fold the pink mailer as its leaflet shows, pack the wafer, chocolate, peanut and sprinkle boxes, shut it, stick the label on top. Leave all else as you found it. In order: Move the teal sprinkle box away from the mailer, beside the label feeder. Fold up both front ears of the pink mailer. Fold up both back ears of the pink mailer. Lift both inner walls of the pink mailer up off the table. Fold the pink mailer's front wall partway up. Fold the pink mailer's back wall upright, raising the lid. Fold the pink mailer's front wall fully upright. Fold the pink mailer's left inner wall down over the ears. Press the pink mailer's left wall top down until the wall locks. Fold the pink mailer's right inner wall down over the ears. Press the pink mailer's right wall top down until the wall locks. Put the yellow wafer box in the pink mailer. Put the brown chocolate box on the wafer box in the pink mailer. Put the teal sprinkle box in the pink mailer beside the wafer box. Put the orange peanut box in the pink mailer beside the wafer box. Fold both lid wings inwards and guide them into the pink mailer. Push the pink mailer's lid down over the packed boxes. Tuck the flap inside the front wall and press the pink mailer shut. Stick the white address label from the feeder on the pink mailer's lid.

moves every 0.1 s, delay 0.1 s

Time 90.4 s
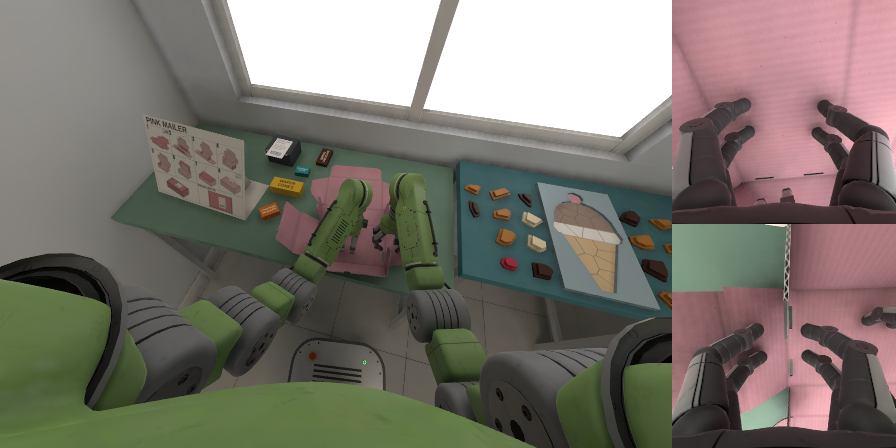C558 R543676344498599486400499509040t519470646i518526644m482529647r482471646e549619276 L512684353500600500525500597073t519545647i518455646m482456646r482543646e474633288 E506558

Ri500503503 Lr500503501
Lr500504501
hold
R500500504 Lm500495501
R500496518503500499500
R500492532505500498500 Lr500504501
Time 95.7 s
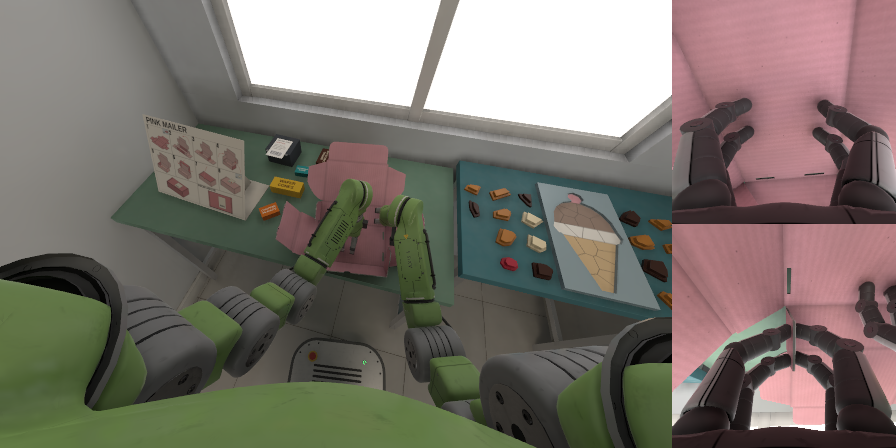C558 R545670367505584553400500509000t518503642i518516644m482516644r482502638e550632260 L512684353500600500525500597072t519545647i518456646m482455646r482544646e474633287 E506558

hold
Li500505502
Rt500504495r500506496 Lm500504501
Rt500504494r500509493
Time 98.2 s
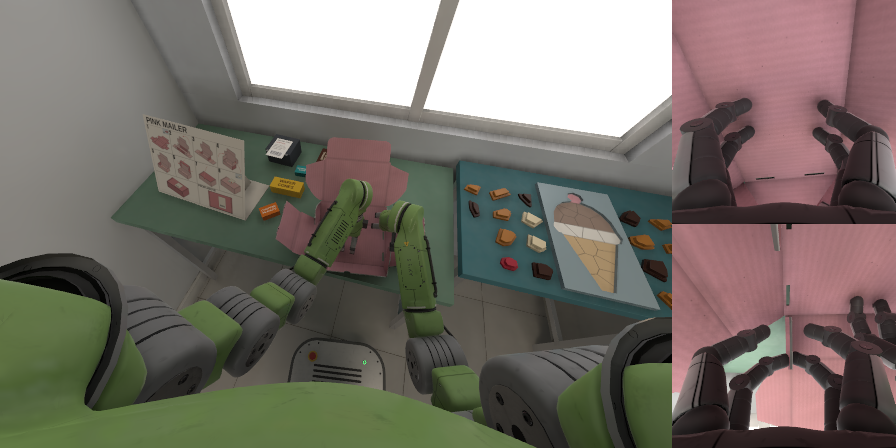C558 R544670361504587549400500509035t518478642i518529643m482514643r482500639e550633257 L512684353500600500525500597072t519545647i518456646m482456646r482544646e474633287 E506558

R500503488488500502500
R500504489487500502500 Li500502502
R500504490488500501500
R500504493492500500500 Lm500502500
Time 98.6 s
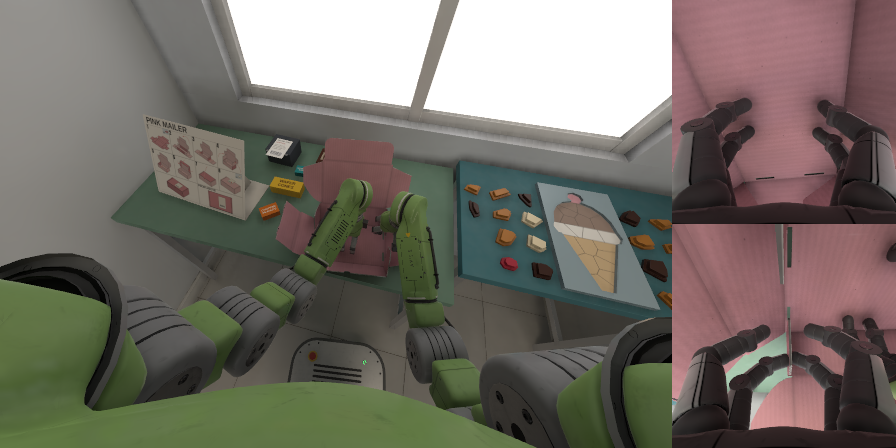C558 R544671356502594534400499509035t518478642i518529643m482514643r482500638e550630261 L512684353500600500525500597072t519545647i518456647m482456647r482544647e474633288 E506558

hold
Li500501501r500509501
hold
hold
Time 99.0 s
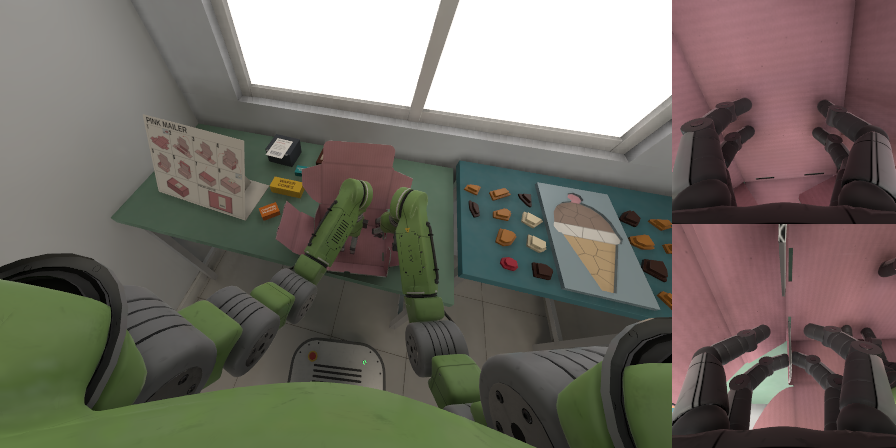C558 R544672354502596528400500509035t518478642i518529643m482514643r482500638e549629263 L512684353500600500525500597073t519545647i518456647m482456647r482544647e474633288 E506558

hold
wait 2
L494500494500495499500t500495494i500506493m500507493r500497494
L491486490500489498500t500491489i500511485m500512485r500489485
L491475491500486498500t500488485i500510485m500511485r500487487
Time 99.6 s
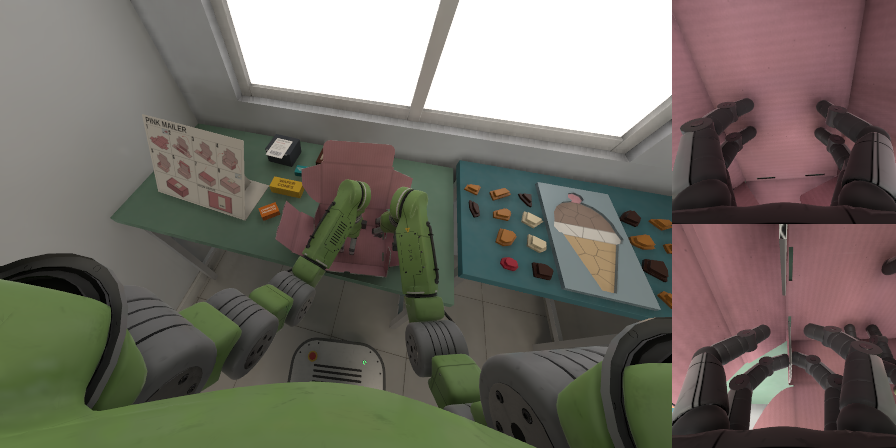C558 R544671354502596527400500509035t518478642i518529643m482514643r482500638e549629262 L510683351501600499520500598065t519541644i518461644m482461643r482544644e472634285 E506558

L491473490500485498500t500489489i500509490m500509490r500488489
L489477490499484499500i500503496m500503496r500496495
L487480492499482499500i500503499m500502499r500496497
R500504496498500500500 L487482494499482500500t500499502i500502500m500502500r500500499
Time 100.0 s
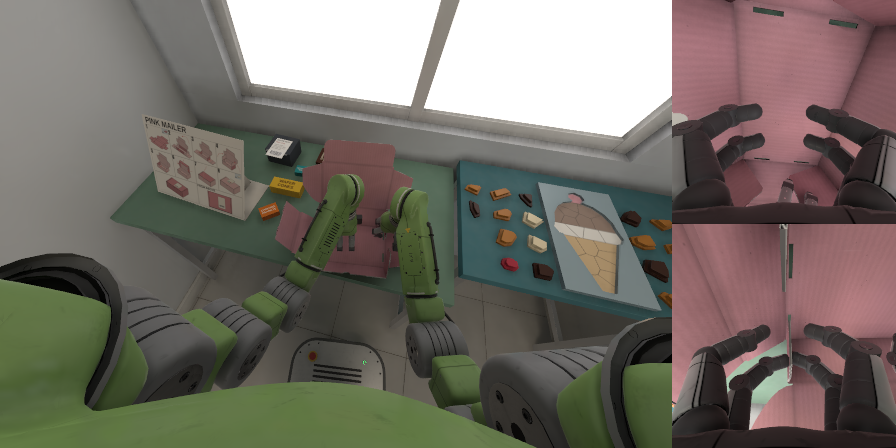C558 R544671353502596528400500509035t518478642i518529643m482514643r482500638e549629261 L506673347504600500496500600042t519529631i518471631m482471630r482530631e470635282 E506558

R499505494497500500500e500496499 L488483494499482500500t500502505i500509497m500509497r500493497e498499500
R499509490495501500500 L488483493498482500500t500505503i500501500m500501500r500498500
R499512486494501500500 L487483493498483500500t500497497i500501500m500501500
R500513486494500501500 L486482492499483500500t500489493i500507498m500507498r500492498
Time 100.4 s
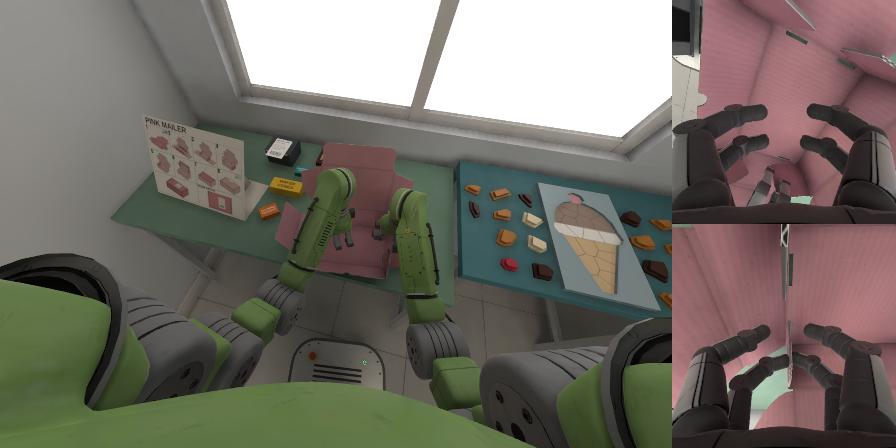C558 R544673350502597523400500509035t518478642i518529643m482514643r482500637e549628260 L501666344505600499469502595040t519531634i518475630m482476629r482526629e467633280 E506558

R500513490494500500500 L487483493500482500500t500500497i500498501m500497501r500501501
R500512494496500500500 L487488492499482500500t500501500
R500511497 L486494492499483500500m500494502
R501509499 L484498492499483500500
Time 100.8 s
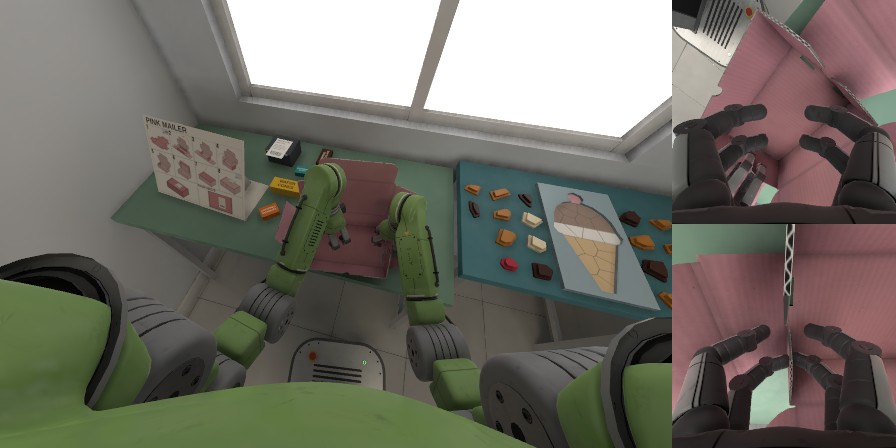C558 R544677347501598518400499509035t518478642i518529643m482514643r482501637e550628260 L495660341505600500445503583037t519528630i518474630m482474630r482526630e464627276 E506558

L484499491499482501500
L485499491499482501500
L485500491499483501500
L485500491499483501500
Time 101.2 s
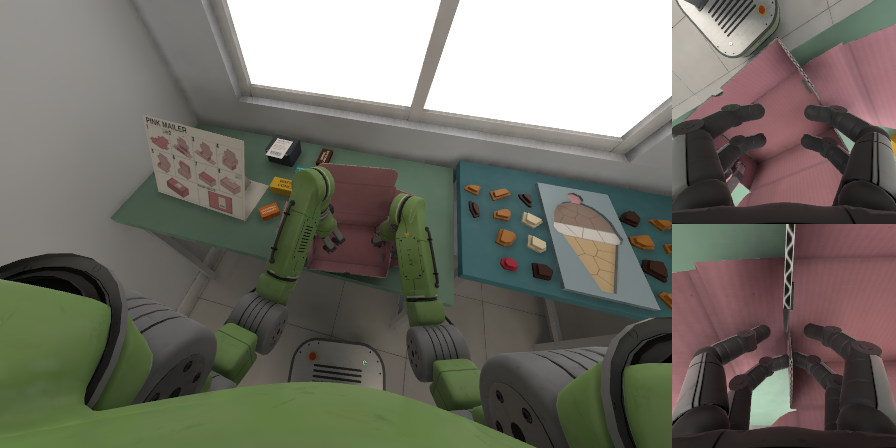C558 R544678347501598518400499509035t518478642i518529643m482514643r482501637e550629260 L488659337505600500424504565039t519527631i518473631m482473631r482528631e461626271 E506558

L485500491499482501500
L484499492499482500500
L485499492499483500500
L485500492499483501500
